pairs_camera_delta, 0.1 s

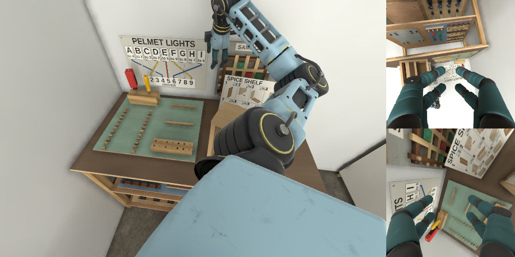R 90 -290 637, -2 27 96, 16 95 -27, 62, tips 19 -39 131, 19 39 131, -19 39 131, -19 -39 131. L -218 491 261, 0 -43 90, -98 -18 -8, 18, tips 19 17 131, 19 -17 131, -19 -17 131, -19 16 131. Base. Head -62 50. Camera 703, 0 -64 -77

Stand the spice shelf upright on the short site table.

R: position x=-5 y=-1 z=+1 rotation rx=-0.1 ry=+0.3 rz=-0.2 grip=-1 thumb thumb_x=+0 thumb_y=+0 thumb_z=+0 index index_x=+0 index_y=+0 index_z=+0 middle middle_x=+0 middle_y=+0 middle_z=+0 ring ring_x=+0 ring_y=+0 ring_z=+0 | L: position x=-4 y=+0 z=+1 rotation rx=-0.1 ry=+0.2 rz=-0.1 thumb thumb_x=+0 thumb_y=+0 thumb_z=+0 index index_x=+0 index_y=+0 index_z=+0 middle middle_x=+0 middle_y=+0 middle_z=+0 ring ring_x=+0 ring_y=+0 ring_z=+0 | base forward=-7 left=-5 turn_left=-0.6
